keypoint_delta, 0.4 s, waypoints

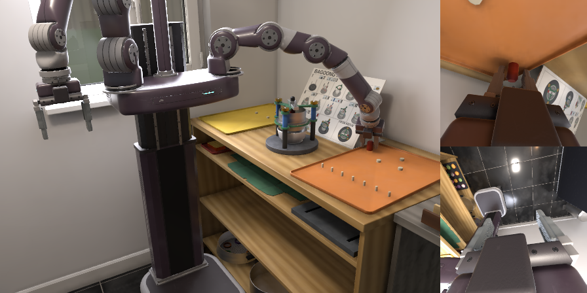R -399 272 870, 0 100 0, -88 0 -47, 94. L 569 540 1350, 24 88 42, -86 -1 52, 39. Base. Camera 572, -2 36 93, 100 5 0

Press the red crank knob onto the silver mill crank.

R500500500500500500500500500 L500500500533500480466499520
